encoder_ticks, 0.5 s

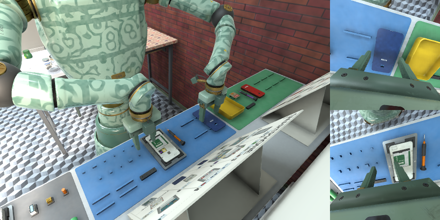R joints 77 19 -101 95 96 -89 107, 419 -51 54, 1 0 -100, 1 100 0, 50. L joints 68 48 -91 99 92 -86 80, 438 246 35, 0 0 -100, 0 100 0, 76. Torso joints 370. Base. Camera 793 -236 542, -62 45 -64, 59 80 -1
2926,2266,895,3129,3140,1034,3265,50,2821,2590,1015,3176,3099,1067,2963,76,370,0,0,2048

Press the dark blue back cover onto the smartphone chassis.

2941,2478,901,3246,3137,1051,3160,50,2816,2586,1015,3168,3094,1074,2964,76,370,0,0,2048
